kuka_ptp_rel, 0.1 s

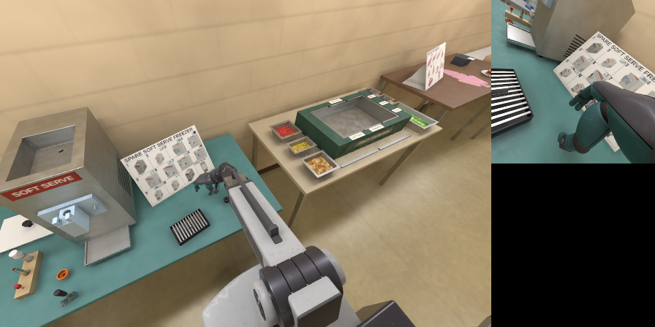R joints 3 69 61 48 -50 -72, 628 90 108, 3 15 -99, 71 69 13, 54, tips 15 13 122, 24 82 123, 6 82 123, -9 31 78, -18 32 70. Torso joints 704. Base. Head -26 48. Camera 24 137 961, 60 -29 -75, -43 -90 0

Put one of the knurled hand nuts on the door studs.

PTP_REL {A1 1.74, A2 0.27, A3 0.5, A4 -2.81, A5 -2.21, A6 -1.65}
GRIP(54.6)
